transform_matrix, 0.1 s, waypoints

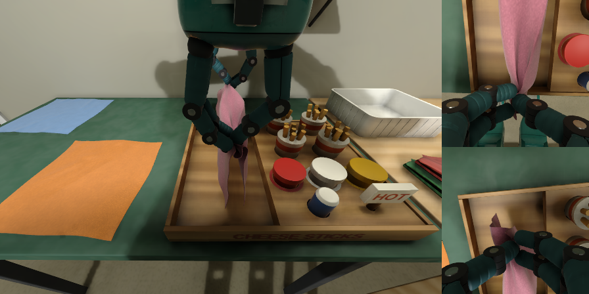R 541 -21 170, 0 -1 -100, -4 -100 1, 0, tips 0 -5 143, 12 7 145, -12 6 145. L 339 -14 168, 0 1 -100, -3 -100 -1, 0, tips 0 5 142, 12 -6 144, -12 -8 145. Base. Head 0 40. Camera 193 0 273, 76 0 -64, 0 -100 0
right matrix: 0.999 -0.037 -0.001 0.541 -0.037 -0.999 -0.012 -0.021 -0.001 0.013 -1.000 0.170; gripper: 0.000; thumb: 0.000 -0.005 0.143; index: 0.012 0.007 0.145; middle: -0.012 0.006 0.145
left matrix: 0.999 -0.032 0.000 0.339 -0.032 -0.999 0.014 -0.014 -0.001 -0.014 -1.000 0.168; gripper: 0.000; thumb: 0.000 0.005 0.142; index: 0.012 -0.006 0.144; middle: -0.012 -0.008 0.145
base: 0.000 0.000 0.000
head: 0.001 0.700

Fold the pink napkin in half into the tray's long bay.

right matrix: 0.999 -0.034 0.000 0.541 -0.034 -0.999 -0.012 -0.037 0.000 0.012 -1.000 0.157; thumb: 0.000 0.005 0.138; index: 0.012 -0.002 0.141; middle: -0.012 -0.003 0.141
left matrix: 1.000 -0.029 0.000 0.339 -0.029 -0.999 0.013 -0.030 0.000 -0.013 -1.000 0.152; thumb: 0.000 -0.005 0.137; index: 0.012 0.000 0.141; middle: -0.012 0.000 0.142
base: 0.000 0.001 0.000
head: -0.015 0.700
